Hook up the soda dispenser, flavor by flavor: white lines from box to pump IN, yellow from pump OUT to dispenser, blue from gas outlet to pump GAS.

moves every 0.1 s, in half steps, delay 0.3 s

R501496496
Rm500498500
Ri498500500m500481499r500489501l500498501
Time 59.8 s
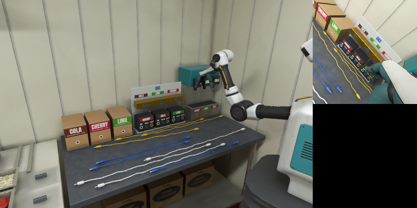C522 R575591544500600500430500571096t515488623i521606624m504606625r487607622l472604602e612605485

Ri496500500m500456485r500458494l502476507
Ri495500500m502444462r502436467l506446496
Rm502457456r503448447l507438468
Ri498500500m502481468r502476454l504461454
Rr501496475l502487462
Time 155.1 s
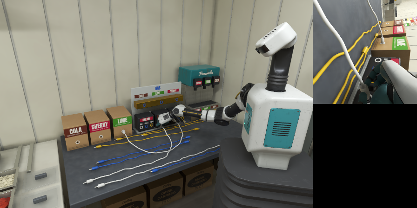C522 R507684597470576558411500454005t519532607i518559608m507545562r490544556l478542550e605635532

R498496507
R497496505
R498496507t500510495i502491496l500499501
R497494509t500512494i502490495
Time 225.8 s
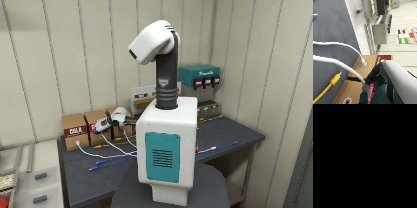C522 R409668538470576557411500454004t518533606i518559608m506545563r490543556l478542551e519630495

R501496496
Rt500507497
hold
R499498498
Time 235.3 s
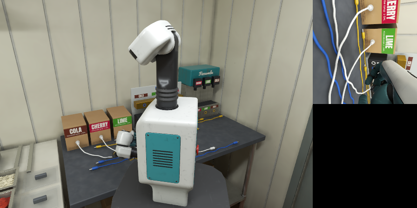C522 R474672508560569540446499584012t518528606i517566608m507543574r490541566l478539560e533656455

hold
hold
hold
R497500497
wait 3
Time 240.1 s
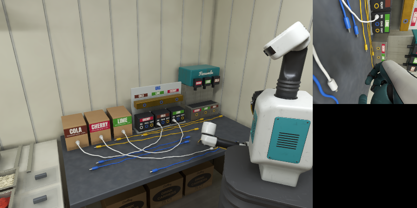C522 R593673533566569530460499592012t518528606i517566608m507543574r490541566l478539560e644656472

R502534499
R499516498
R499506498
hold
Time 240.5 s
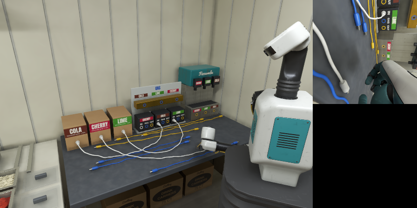C522 R595682533567569527463500593012t518528606i517566608m507543574r490541566l478539560e644657470

hold
hold
R497504499
R497514499500498500500
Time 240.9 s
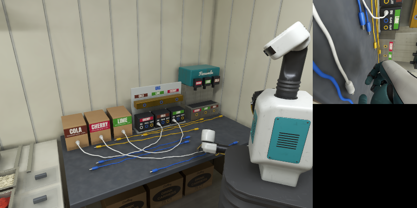C522 R595685533567569527463500593012t518528606i517566608m507543574r490541566l478539560e645657469

R497526499
R499530498500498500500
R499526498
R499520498
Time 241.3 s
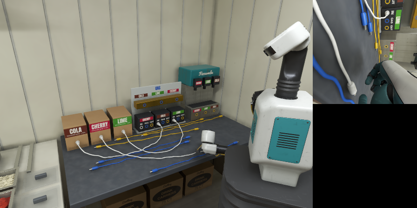C522 R595687533567569527462500593012t518528606i517566608m507543574r490541566l478539560e645657468

R498510501
R497504503500498500500
R493498504500496500500
R493498504500494500500
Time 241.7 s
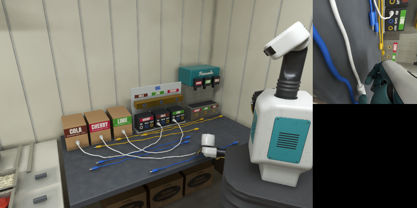C522 R595692533567569528462500592012t518528606i517566608m507543574r490541566l478539560e645657466

R495504504
R498508501
R500506500
R499502498
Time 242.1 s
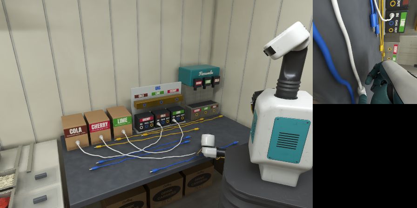C522 R594693534566569530459500591012t518528606i517566608m507543574r490541566l478539560e645657467

hold
hold
hold
Rt500505500i501495500
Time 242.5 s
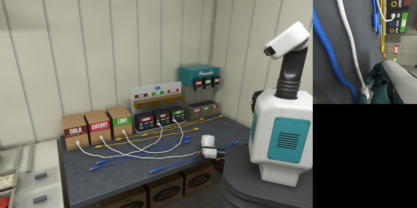C522 R594694535566569530459500591012t518528606i517566608m507543574r490541566l478539560e645657467

hold
Ri501495500
Ri500495500
Rt500497500i500499500
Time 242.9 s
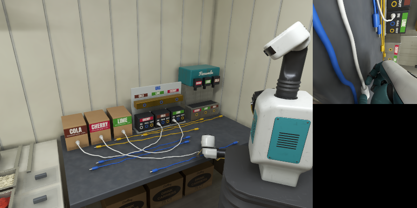C522 R594694535566569530459500591009t517530606i518564608m507543574r490541566l478539560e645657467

Rt500500499i500497498m500500499r500500499l501500499
Rt501504498i501495497m500500497r500500497l501500497
Rt501507497i501494496
Ri501495497m500500497r500500497
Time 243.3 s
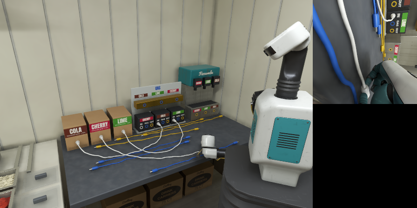C522 R594694535566569530459500591007t517531606i518560608m507543574r490541566l478539560e645657467

Rt500507497i501493497m500500497r500500497l501501497
Rm500500497
Rm500500497r500500497
Rm500500497r500500497l500500498
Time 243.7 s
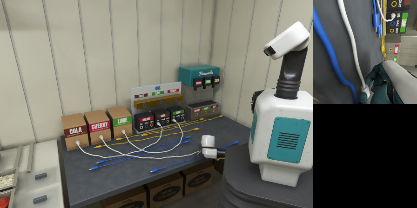C522 R594694535566569530459500591005t518532606i518560607m507543571r490540563l479539557e645657467

R497494499t500509496i502490496m500500497l500500498
R493476498t501514492i503486492m500500497r499501498
R486452496500498500500t501516491i503484491r499501498l500501499
R477430501497488499500t501517490i503483490m500501498l500501499
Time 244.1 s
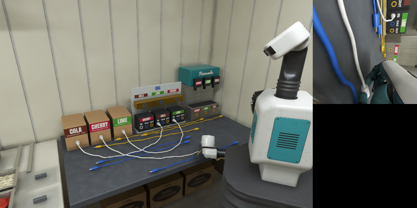C522 R594694534566569530459500591004t518532606i518560607m507543567r491540559l479540554e645657467

R467420508492478496500r500501498
R460428521488468495500m500501498l500501499
R458446532488466495500m500501499r500501499
R456466541489464497500
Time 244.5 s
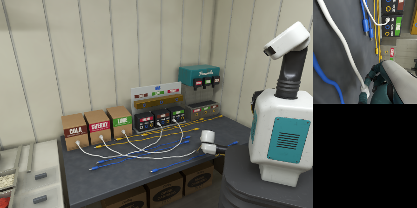C522 R591685535565569532454501589004t518532607i520559608m507544564r490541557l479541552e644657468

R453478544489466497500
R456486539491474499500
R464492530494482500500
R478496517496490499500
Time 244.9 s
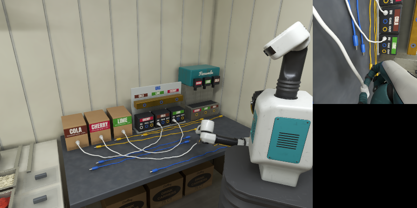C522 R583676542558570541435510575005t518533607i520559608m507545563r490542556l478542551e644654480

hold
hold
hold
hold
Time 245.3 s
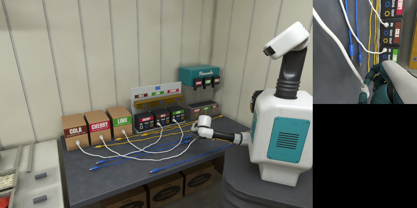C522 R577675548554572544427514567005t518533607i520559608m507545563r490542556l478542551e643650488

B500499501
B504495510
B512489526
R494500502500500500500 B520481543
B526476556
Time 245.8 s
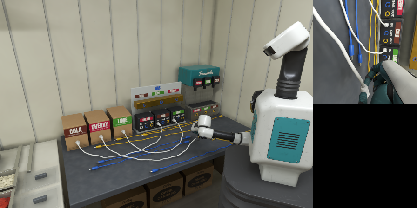C522 R577675548554572544427514567005t518533607i520559608m507545563r490542556l478542551e643650489

R493502504 B528473562
B528473561
B525476553
B518483540
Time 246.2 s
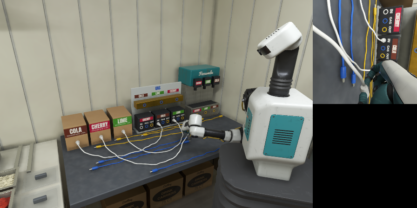C522 R556674552548572550420513558005t518533607i520559608m507545563r490542556l478542551e627650501

B510491523
hold
hold
hold
